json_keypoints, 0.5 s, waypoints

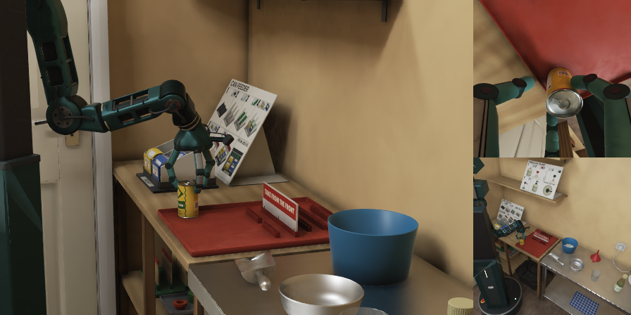R 284 -291 84, -1 0 -100, -99 17 1, 59, tips 0 -37 151, 33 19 152, -33 19 152. Base. Camera -1314 -1400 587, 83 51 -22, 52 -85 1
{"arm": {"points": [285.3, -290.9, 203.7, 323.6, -297.8, 83.4, 245.2, -284.3, 84.0], "thumb": [0.0, -37.3, 151.4], "index": [33.2, 19.2, 151.6], "middle": [-33.3, 19.2, 151.6]}, "base": [0.0, 0.0, 0.000]}

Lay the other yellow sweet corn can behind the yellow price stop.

{"arm": {"points": [285.3, -290.9, 203.8, 294.3, -292.7, 83.8, 274.6, -289.3, 83.9], "thumb": [0.0, -9.1, 140.4], "index": [-3.6, -2.3, 131.9], "middle": [4.2, -2.7, 132.0]}, "base": [-0.3, 0.0, 0.000]}
